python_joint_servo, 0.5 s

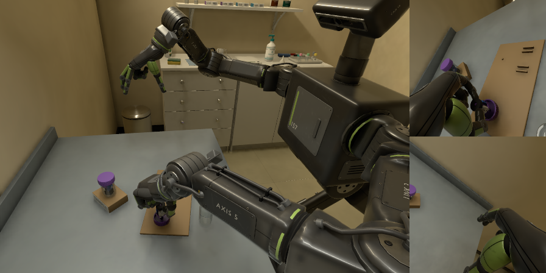R joints 90 41 -55 95 -117 100 -137, 550 -213 998, 0 0 -100, 100 0 0, 96, tips 15 -12 123, 23 106 124, 6 106 125, -10 40 68, -21 38 61. L joints 96 46 -101 102 89 -44 5, 518 111 807, 3 -2 -100, -62 78 -3, 8, tips 18 -31 106, 19 -62 108, 6 -45 63, -10 -43 56, -22 -42 51. Torso joints 256. Base. Camera 500 518 1272, -18 -83 -53, -98 18 5
right.servo_j([1.569, 0.710, -0.957, 1.658, -2.038, 1.750, -2.387])
right.gripper.move(0.096)
right.move_thumb(0.015, -0.012, 0.123)
right.move_index(0.023, 0.106, 0.124)
right.move_middle(0.006, 0.106, 0.125)
right.move_ring(-0.010, 0.040, 0.068)
right.move_little(-0.021, 0.038, 0.061)
left.servo_j([1.676, 0.799, -1.760, 1.772, 1.550, -0.768, 0.090])
left.gripper.move(0.008)
left.move_thumb(0.018, -0.031, 0.106)
left.move_index(0.019, -0.062, 0.108)
left.move_middle(0.006, -0.045, 0.063)
left.move_ring(-0.010, -0.043, 0.056)
left.move_little(-0.022, -0.042, 0.051)
torso.move(0.256)
base.move(0.000, 0.000, 0.000)

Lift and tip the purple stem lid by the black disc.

right.servo_j([1.667, 0.787, -1.117, 1.663, -1.902, 1.611, -2.251])
right.gripper.move(0.077)
right.move_thumb(0.015, 0.002, 0.124)
right.move_index(0.024, 0.090, 0.125)
right.move_middle(0.006, 0.093, 0.125)
right.move_ring(-0.010, 0.040, 0.066)
right.move_little(-0.021, 0.039, 0.059)
left.servo_j([1.706, 0.797, -1.773, 1.769, 1.582, -0.772, 0.083])
left.gripper.move(0.000)
left.move_thumb(0.019, -0.039, 0.103)
left.move_index(0.020, -0.053, 0.104)
left.move_ring(-0.010, -0.042, 0.056)
left.move_little(-0.021, -0.042, 0.050)
torso.move(0.255)
